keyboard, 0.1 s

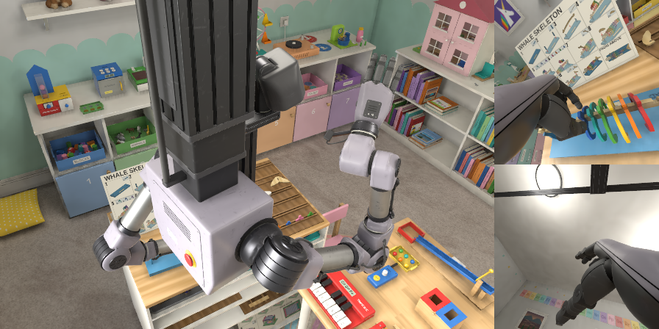R 328 479 922, 38 -4 92, 0 -100 -4, 96, tips 15 -12 123, 26 105 124, 5 106 125, -16 106 122, -40 102 103. L -241 1272 1078, -1 100 3, 68 3 -74, 13, tips 15 -27 124, 22 -66 126, 5 -44 73, -11 -41 65, -27 -38 59. Base. Camera 1388, 1 64 77, 100 -2 0

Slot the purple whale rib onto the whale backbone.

L> d4 r8 w2 e1
